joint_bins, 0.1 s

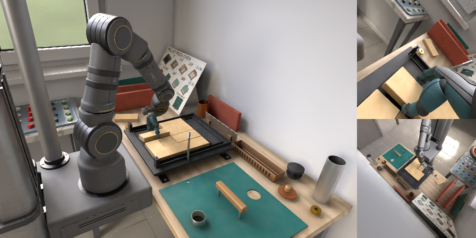R joints -11 8 15 133 36 34 -93, 312 187 68, 0 -23 -97, 1 97 -23, 51, tips 12 8 104, 18 71 105, 4 72 105. Torso joints 516. Base. Camera -42 -589 601, 45 75 -48, 87 -50 4

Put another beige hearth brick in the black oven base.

128 129 128 128 128 127 127 114 128 128 128 128 128 128 128 128 128 128 128 128 128
